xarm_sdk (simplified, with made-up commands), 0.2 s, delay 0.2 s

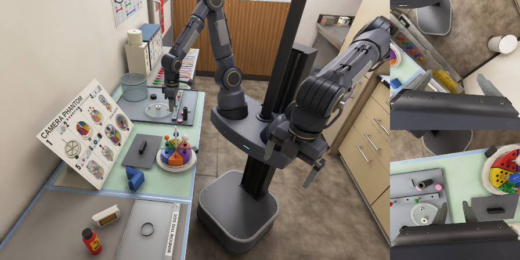R 328 -300 146, 1 0 -100, 74 67 1, 37. L 396 323 307, 0 0 -100, 0 100 0, 110. Base. Camera 854 459 758, -52 -58 -63, -76 64 4
right.set_servo_cartesian([328.2, -300.5, 146.2, 179.6, 0.3, 132.2])
right.set_gripper_position(285)
left.set_servo_cartesian([396.5, 323.0, 307.4, 180.0, -0.1, 180.0])
left.set_gripper_position(850)
base.move(0.0, 0.0, 0.0)

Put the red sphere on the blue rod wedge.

right.set_servo_cartesian([246.9, -387.0, 132.6, 180.0, 0.3, 125.4])
left.set_servo_cartesian([396.6, 323.1, 307.4, 180.0, 0.0, 180.0])
